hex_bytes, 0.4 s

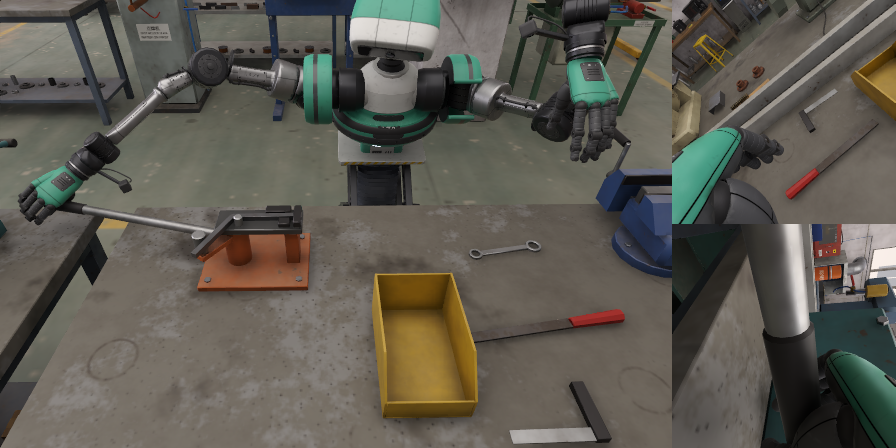R -720 653 825, -71 70 1, -17 -16 -97, 24, tips 15 25 125, 21 65 125, 4 64 125, -12 65 122, -28 67 109. L 424 380 711, 0 100 -1, -2 1 100, 96, tips 15 12 123, 21 -106 124, 4 -106 125, -13 -107 122, -28 -104 102. Camera 707, 0 64 77, 100 0 0

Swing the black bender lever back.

80079785E78D8247CEF468027F98007FF8177FF8008188028008198007FF8188007EC7EB8128008007FF000800800800800800800800800800800800800800800800
